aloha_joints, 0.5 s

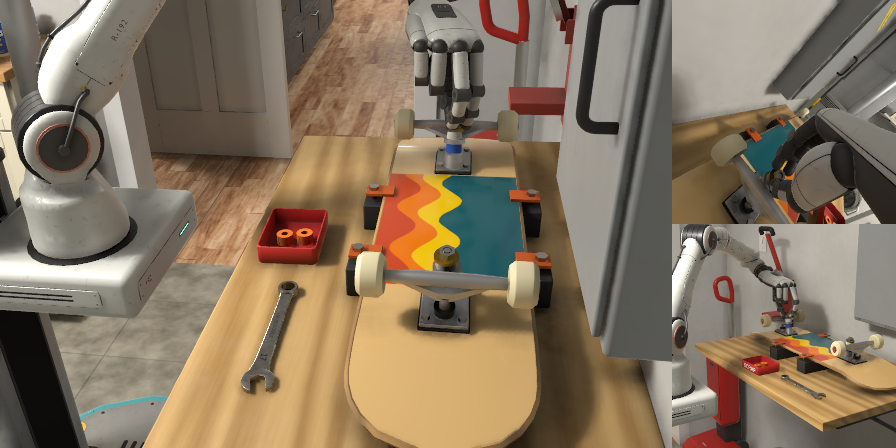R joints -36 34 75 -85 113 73, 644 194 142, 2 -27 -96, 37 -90 25, 13, tips 22 49 177, 33 82 177, 8 84 178, -14 61 79, -31 60 72. Torso joints 492. Base. Camera 647 -902 573, -16 85 -50, 99 16 -4
[-0.632, 0.588, 1.303, -1.490, 1.974, 1.275, 0.09, 0.022, 0.049, 0.177, 0.033, 0.082, 0.177, 0.008, 0.084, 0.178, -0.014, 0.061, 0.079, -0.031, 0.060, 0.072, 0.492, 0.000, 0.000, 0.000]

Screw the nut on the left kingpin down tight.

[-0.579, 0.284, 1.702, -1.247, 1.235, 1.062, 0.12, 0.021, 0.049, 0.176, 0.033, 0.084, 0.177, 0.008, 0.087, 0.178, -0.014, 0.061, 0.079, -0.030, 0.059, 0.072, 0.492, 0.000, 0.000, 0.000]
